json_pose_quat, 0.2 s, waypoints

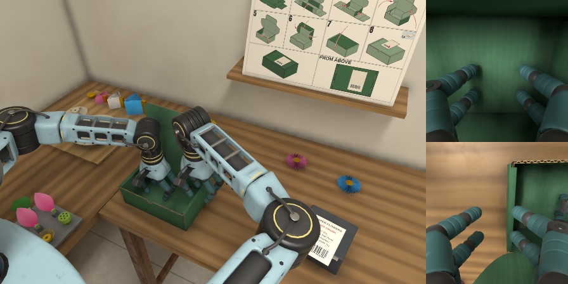R 483 -68 865, 0 -6 -100, 4 100 -6, 35, tips 18 -26 131, 19 25 131, -19 25 131, -19 -26 131. L 496 90 777, 0 0 -100, 1 100 0, 48, tips 19 34 130, 19 -31 130, -19 -31 130, -19 33 130. Base. Camera 24 -354 1509, 66 36 -66, 45 -89 -3
{"right": {"position": [0.483, -0.068, 0.865], "rotation": [0.003, 0.019, 0.999, -0.028], "gripper": 0.035, "thumb": [0.018, -0.026, 0.131], "index": [0.019, 0.025, 0.131], "middle": [-0.019, 0.025, 0.131], "ring": [-0.019, -0.026, 0.131]}, "left": {"position": [0.496, 0.090, 0.777], "rotation": [0.002, 0.007, 1.000, -0.001], "gripper": 0.048, "thumb": [0.019, 0.034, 0.130], "index": [0.019, -0.031, 0.130], "middle": [-0.019, -0.031, 0.130], "ring": [-0.019, 0.033, 0.130]}, "base": [0.000, 0.000, 0.000]}

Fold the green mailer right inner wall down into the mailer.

{"right": {"position": [0.484, -0.069, 0.848], "rotation": [0.000, 0.018, 0.999, -0.035]}, "left": {"position": [0.495, 0.091, 0.764], "rotation": [0.000, 0.007, 1.000, 0.001], "gripper": 0.058, "thumb": [0.019, 0.037, 0.131], "index": [0.019, -0.036, 0.131], "middle": [-0.019, -0.037, 0.131], "ring": [-0.019, 0.036, 0.131]}}
